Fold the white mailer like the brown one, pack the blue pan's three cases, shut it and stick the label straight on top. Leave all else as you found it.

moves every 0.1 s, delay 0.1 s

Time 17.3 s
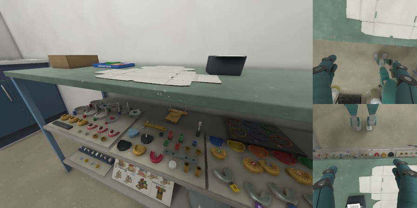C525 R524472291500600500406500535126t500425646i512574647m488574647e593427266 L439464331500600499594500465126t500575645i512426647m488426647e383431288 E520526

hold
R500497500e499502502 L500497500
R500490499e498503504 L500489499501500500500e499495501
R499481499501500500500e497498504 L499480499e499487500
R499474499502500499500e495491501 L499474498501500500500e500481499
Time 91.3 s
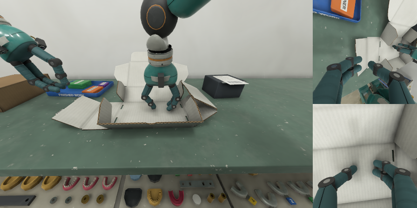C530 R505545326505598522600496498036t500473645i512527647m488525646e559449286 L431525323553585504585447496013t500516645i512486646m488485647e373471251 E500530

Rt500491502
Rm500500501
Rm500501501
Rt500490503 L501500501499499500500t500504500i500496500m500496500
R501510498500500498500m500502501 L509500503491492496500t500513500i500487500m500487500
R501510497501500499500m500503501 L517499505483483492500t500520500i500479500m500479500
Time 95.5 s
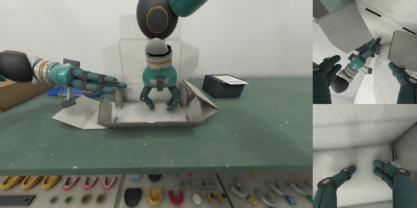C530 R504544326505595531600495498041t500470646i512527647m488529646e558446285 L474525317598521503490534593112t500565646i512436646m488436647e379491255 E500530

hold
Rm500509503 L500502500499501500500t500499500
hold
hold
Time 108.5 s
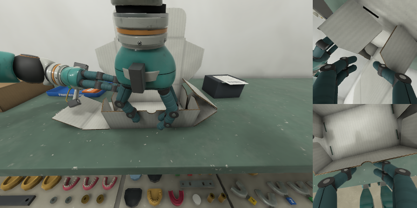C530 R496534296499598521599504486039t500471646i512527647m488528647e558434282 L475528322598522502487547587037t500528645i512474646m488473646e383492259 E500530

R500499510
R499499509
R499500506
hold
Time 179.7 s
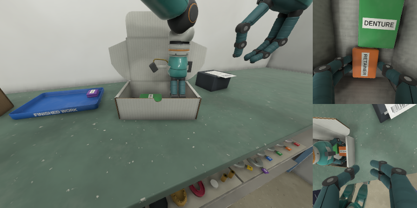C530 R558504323474596513597525505024t500479646i512520646m488520647e618439256 L517544330500600500501500600061t500540645i512462646m488462646e465456285 E500530

Lt500502500i500498500m500498500
hold
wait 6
L500487500
L500474500
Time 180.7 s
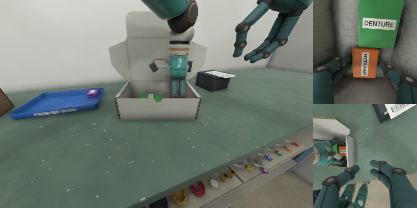C530 R558504323474596513597525505024t500479646i512520646m488520647e618439256 L517544330500600500501500600066t500542645i512459646m488459646e464455285 E500530

L500467500
L499468500
L500467500
L496468499t500496500i500504500m500504500
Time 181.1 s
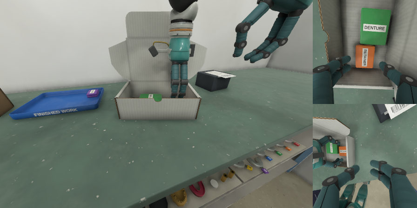C530 R558504323474596513597525505024t500479646i512520646m488520647e618439256 L517530331500600500501500600066t500542645i512459646m488459646e463447284 E500530

L473478495500498499500t500488500i500512500m500512500
L449489491500496497500t500488500i500512500
L437493489500495496500t500488500i500512500m500512500
L435494489500495496500t500488500i500512500m500512500
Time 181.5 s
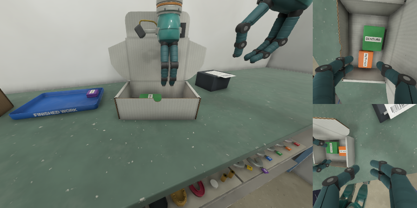C530 R558504323474596513597525505024t500479646i512520646m488520647e618439256 L502522328503600501497500600046t500532645i512469646m488469646e443435283 E500530

L436494489501495496500t500488500i500512500m500512500e438479485
L437495490500495496500t500498500i500501500m500501500e442485482
L437495498500495496500t500492497i500507498m500507498
L437496509500495496500t500498500i500502500m500502500
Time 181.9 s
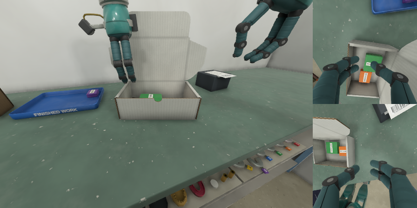C530 R558504323474596513597525505024t500479646i512520646m488520647e618439256 L475519324509600502489499599027t500522645i512478647m488478647e417429276 E500530

L442498523500495496500t500491498i500507499m500507499
L447499534500495497500t500487496i500511497m500511497
L451500541500495497500t500501500i500500501m500500501
L453500543500495497500t500496499i500504499m500504499
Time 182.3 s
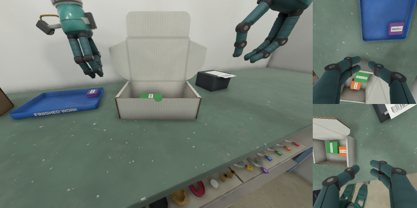C530 R558504323474596513597525505024t500479646i512520646m488520647e618439256 L451518335515599503481500598008t500511642i512487645m488487645e405435273 E500530

L456500542500495496500t500507503i500496502m500496502
L462500537501495497500
L474500525501497498500
L488500513
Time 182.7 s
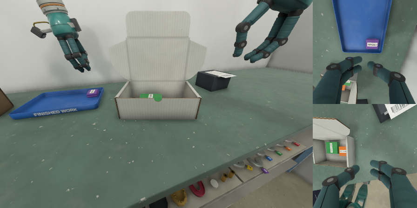C530 R558504323474596513597525505024t500479646i512520646m488520647e618439256 L433518352520598505474501597015t500517645i512484646m488484646e406446278 E500530

L496500505501499500500
hold
hold
hold
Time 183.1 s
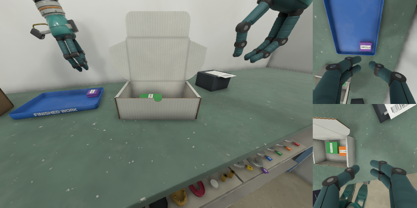C530 R558504323474596513597525505024t500479646i512520646m488520647e618439256 L431518354520598506474500596017t500518645i512484646m488484646e407446278 E500530

hold
L500519501497500500500
L501539502495501499500
L502549503494501498500
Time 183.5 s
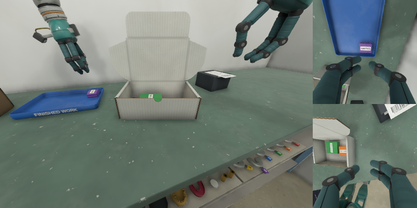C530 R558504323474596513597525505024t500479646i512520646m488520647e618439256 L431527354521598502474504597017t500518645i512484646m488484646e409453281 E500530

L501543503495501498500
L501530501497501499500
L500516500499500500500
L500508500
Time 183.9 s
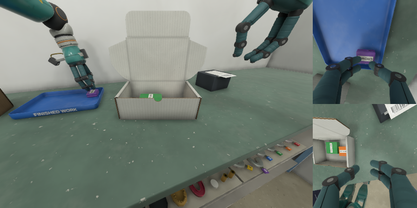C530 R558504323474596513597525505024t500479646i512520646m488520647e618439256 L432540355523597497475509596017t500518645i512484646m488484646e415464284 E500530

L500508500
hold
Lt500501501
L501504497t500500501i500501500m500501500
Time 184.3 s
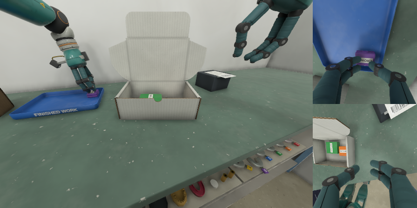C530 R558504323474596513597525505024t500479646i512520646m488520647e618439256 L432541355522597497475509596016t500517644i512483646m488484646e416465285 E500530

L502504494t500497499i500504499m500504499
L502504492t500495499i500505499m500505499
L502504491
L502503492t500499500i500501500m500501499
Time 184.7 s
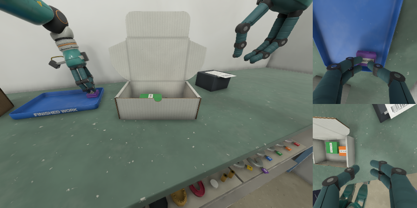C530 R558504323474596513597525505024t500479646i512520646m488520647e618439256 L433541353522597497475509596007t500513643i512489645m488487646e412462283 E500530

L502503492t500501501i500497501m500499500e494492497
Lt500503501
L500501497i500496502m500498501
L499495499t500504502i500496502m500498501
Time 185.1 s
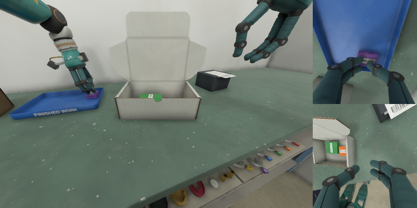C530 R558504323474596513597525505024t500479646i512520646m488520647e618439256 L433541351522597497475509596008t500513643i512488645m488487646e410460282 E500530

L499488499m500498501
L499484500502500500500t500507501i500492501m500493501
L499485500503500501500t500516501i500484501m500484501
L498487500503499501500t500521500i500479500m500479500
